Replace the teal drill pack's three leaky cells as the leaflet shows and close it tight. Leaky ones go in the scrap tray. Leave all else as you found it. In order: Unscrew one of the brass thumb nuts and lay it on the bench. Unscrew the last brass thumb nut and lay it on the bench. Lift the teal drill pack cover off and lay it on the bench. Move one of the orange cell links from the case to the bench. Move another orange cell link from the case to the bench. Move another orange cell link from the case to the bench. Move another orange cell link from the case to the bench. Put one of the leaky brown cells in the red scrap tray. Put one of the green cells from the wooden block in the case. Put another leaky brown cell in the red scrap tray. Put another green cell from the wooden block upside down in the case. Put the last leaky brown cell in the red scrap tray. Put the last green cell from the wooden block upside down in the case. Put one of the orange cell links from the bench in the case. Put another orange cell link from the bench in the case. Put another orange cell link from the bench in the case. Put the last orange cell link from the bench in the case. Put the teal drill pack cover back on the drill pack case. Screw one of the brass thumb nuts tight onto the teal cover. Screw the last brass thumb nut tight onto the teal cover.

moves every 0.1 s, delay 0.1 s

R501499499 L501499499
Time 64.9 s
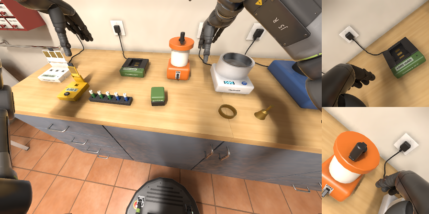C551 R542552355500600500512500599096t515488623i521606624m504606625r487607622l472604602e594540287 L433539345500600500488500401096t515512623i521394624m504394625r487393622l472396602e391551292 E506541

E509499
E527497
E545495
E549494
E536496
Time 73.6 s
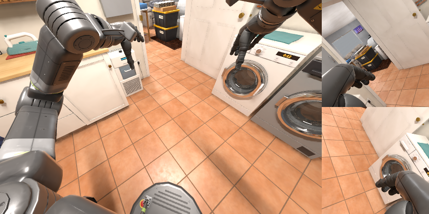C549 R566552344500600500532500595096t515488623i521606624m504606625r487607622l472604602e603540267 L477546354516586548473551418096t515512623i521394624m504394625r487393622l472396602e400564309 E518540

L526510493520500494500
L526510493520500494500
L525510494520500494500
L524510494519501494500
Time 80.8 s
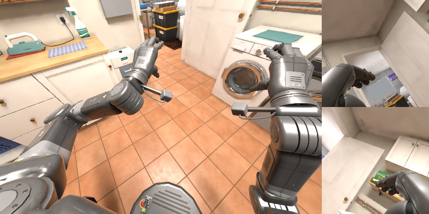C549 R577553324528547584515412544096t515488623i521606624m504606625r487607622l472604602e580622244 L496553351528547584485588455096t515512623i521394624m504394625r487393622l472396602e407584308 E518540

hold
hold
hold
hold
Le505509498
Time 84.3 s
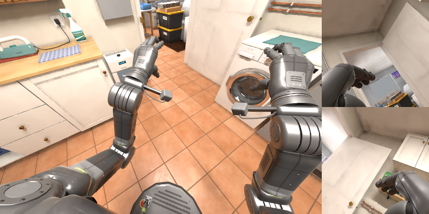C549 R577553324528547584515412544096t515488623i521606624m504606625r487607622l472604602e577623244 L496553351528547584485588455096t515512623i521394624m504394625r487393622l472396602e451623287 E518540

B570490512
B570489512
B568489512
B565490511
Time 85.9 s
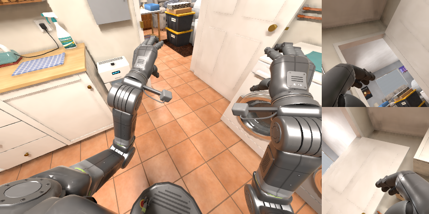C549 R577553324528546584515411544096t515488623i521606624m504606625r487607622l472604602e578623247 L496552351528547584485588456096t515512623i521394624m504394625r487393622l472396602e452623289 E518540

B535493506
B543491508
B549490509
B554490510
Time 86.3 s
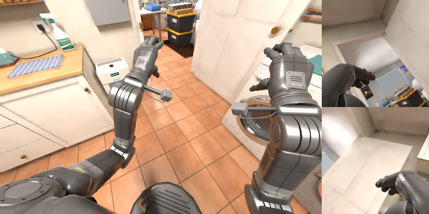C549 R577553324528547584515412544096t515488623i521606624m504606625r487607622l472604602e577623245 L496553351528547584485588456096t515512623i521394624m504394625r487393622l472396602e451623288 E518540

B560489511
B564488512
B567487512
B569486512
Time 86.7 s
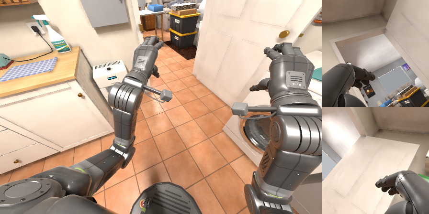C549 R577553324528547584515412544096t515488623i521606624m504606625r487607622l472604602e579623248 L496553351528547584485588455096t515512623i521394624m504394625r487393622l472396602e452623290 E518540

B571486512
B570486512
B568487512
B565487512
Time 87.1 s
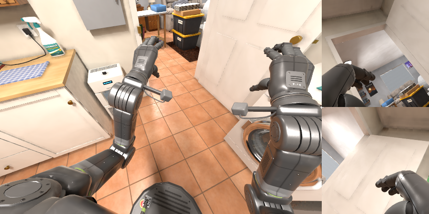C549 R577553324528547584515412544096t515488623i521606624m504606625r487607622l472604602e577623245 L496553351528547584485588455096t515512623i521394624m504394625r487393622l472396602e450623287 E518540

B562488511
B557489510
B551490509
B545491508
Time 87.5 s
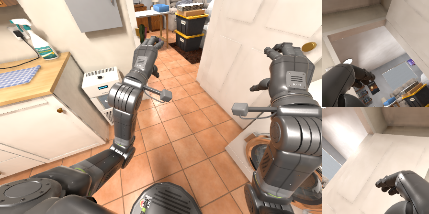C549 R577553324528547584515412544096t515488623i521606624m504606625r487607622l472604602e577623244 L496553351528547584485588455096t515512623i521394624m504394625r487393622l472396602e450623287 E518540

B538493507
B529494506
B520496504
B511498502
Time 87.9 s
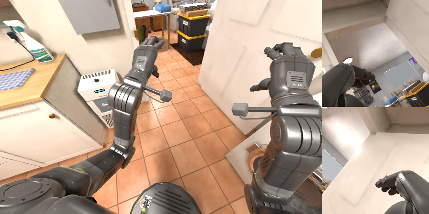C550 R577553324528547584515412544096t515488623i521606624m504606625r487607622l472604602e577623244 L496553350528547583485588455096t515512623i521394624m504394625r487393622l472396602e451623287 E518540

B506499501
B507498502
B514497503
B524496505
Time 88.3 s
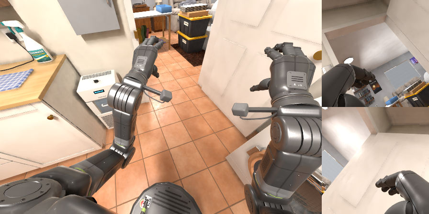C549 R577553324528546584515411544096t515488623i521606624m504606625r487607622l472604602e578623246 L496552351528547584485588456096t515512623i521394624m504394625r487393622l472396602e452623289 E518540

B533494507
B542492509
B548491511
B555491512
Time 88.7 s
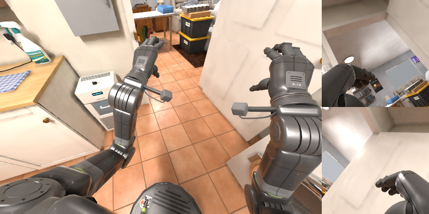C549 R577553324528547584515412544096t515488623i521606624m504606625r487607622l472604602e577623245 L496553351528547584485588455096t515512623i521394624m504394625r487393622l472396602e451623288 E518540

B560490513
B563489514
B567488515
B569487516
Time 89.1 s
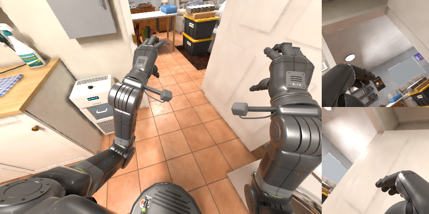C549 R577553324528547584515412544096t515488623i521606624m504606625r487607622l472604602e579623249 L496553351528547584485588455096t515512623i521394624m504394625r487393622l472396602e452623291 E518540

B570487515
B571488516
B568489515
B566488515
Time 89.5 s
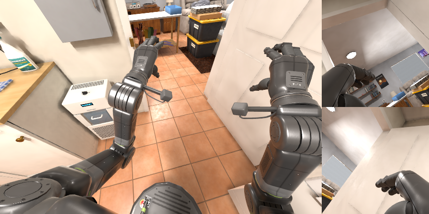C549 R577553324528547584515412544096t515488623i521606624m504606625r487607622l472604602e577623244 L496553351528547584485588455096t515512623i521394624m504394625r487393622l472396602e450623287 E518540

B562489514
B557490513
B552491512
B545492510
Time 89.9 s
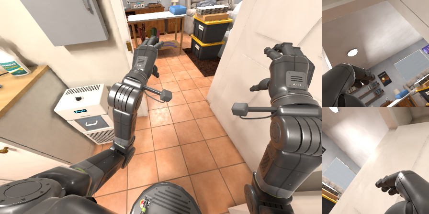C549 R577553324528547584515412544096t515488623i521606624m504606625r487607622l472604602e577623244 L496553351528547584485588455096t515512623i521394624m504394625r487393622l472396602e450623287 E518540

B537493508
B529494506
B521496505
B512498503
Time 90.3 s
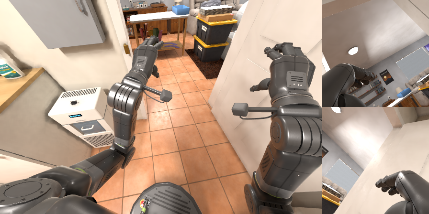C550 R577553324528547584515412544096t515488623i521606624m504606625r487607622l472604602e577623244 L496553350528547584485588455096t515512623i521394624m504394625r487393622l472396602e450623286 E518540

B505499501
B506499502
B514498504
B524497507
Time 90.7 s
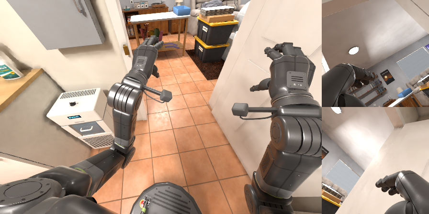C549 R577553324528546584515411544096t515488623i521606624m504606625r487607622l472604602e577623245 L496552351528547584485588456096t515512623i521394624m504394625r487393622l472396602e451623288 E518540

B534496509
B541495512
B548493514
B554493516
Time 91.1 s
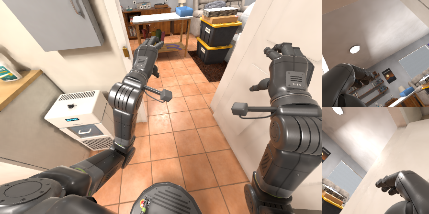C549 R577553324528547584515412544096t515488623i521606624m504606625r487607622l472604602e578623248 L496553351528547584485588455096t515512623i521394624m504394625r487393622l472396602e452623290 E518540

B560492517
B565492519
B567492520
B569492520
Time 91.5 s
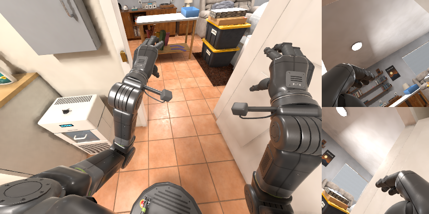C549 R577553324528547584515412544096t515488623i521606624m504606625r487607622l472604602e577623245 L496553351528547584485588456096t515512623i521394624m504394625r487393622l472396602e451623288 E518540

B570491520
B570491520
B568492520
B565492519
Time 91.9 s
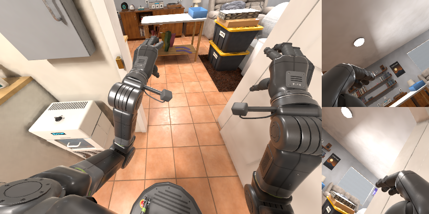C549 R577553324528547584515412544096t515488623i521606624m504606625r487607622l472604602e577623245 L496553351528547584485588455096t515512623i521394624m504394625r487393622l472396602e451623287 E518540

B563492518
L499499499 B557493517
B552494515
B544494513
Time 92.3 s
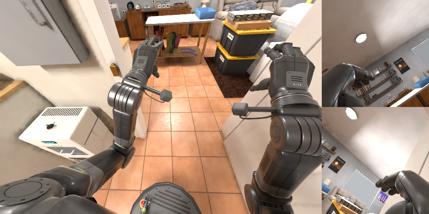C549 R577553324528547584515412544096t515488623i521606624m504606625r487607622l472604602e577623244 L496553351528547584485588455096t515512623i521394624m504394625r487393622l472396602e450623287 E518540

B538495511
B529496509
B520497506
B512498503
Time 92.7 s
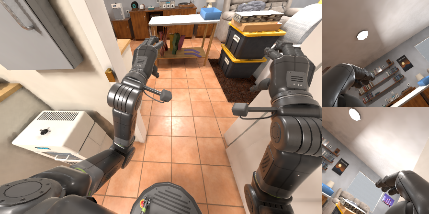C550 R577553324528547584515412544096t515488623i521606624m504606625r487607622l472604602e577623244 L496553350528547584485588455096t515512623i521394624m504394625r487393622l472396602e450623286 E518540

B506499501
B507500502
B514499504
B524498507
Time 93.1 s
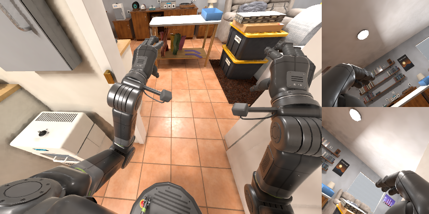C549 R577553324528546584515411544096t515488623i521606624m504606625r487607622l472604602e577623245 L496552351528547584485588456096t515512623i521394624m504394625r487393622l472396602e451623288 E518540

B533497509
B541497511
B548497513
B554497514
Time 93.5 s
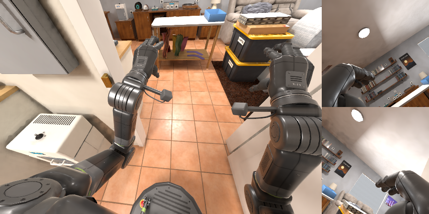C549 R577553324528547584515412544096t515488623i521606624m504606625r487607622l472604602e577623245 L496553351528547584485588456096t515512623i521394624m504394625r487393622l472396602e451623288 E518540

B559496516
B564496517
B567495518
B569495518
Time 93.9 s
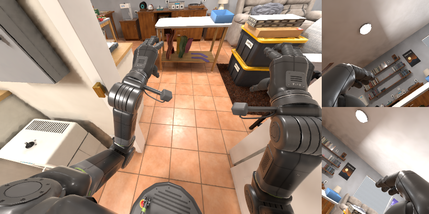C549 R577553324528547584515412544096t515488623i521606624m504606625r487607622l472604602e577623245 L496553351528547584485588456096t515512623i521394624m504394625r487393622l472396602e451623288 E518540

B570496519
B570496519
B569496518
B565496517
